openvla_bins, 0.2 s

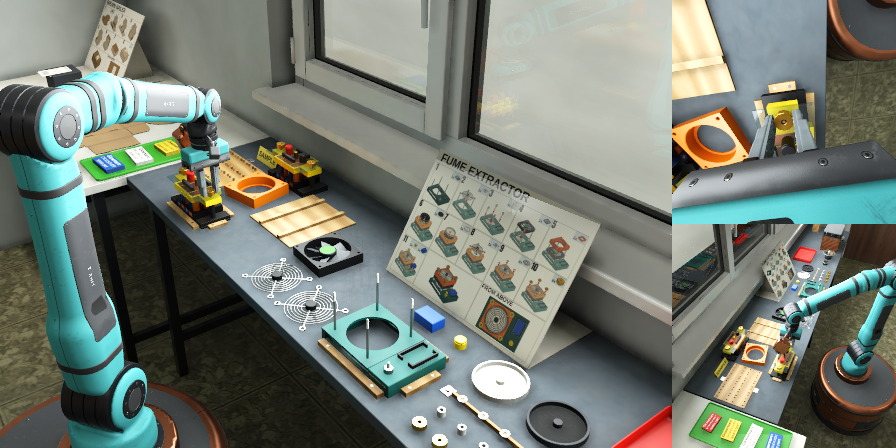R -320 -87 1780, 2 87 49, -77 33 -55, 25. Base. Camera 894, -2 -87 -49

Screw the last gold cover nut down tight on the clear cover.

128 128 128 130 202 169 0 128 128 128
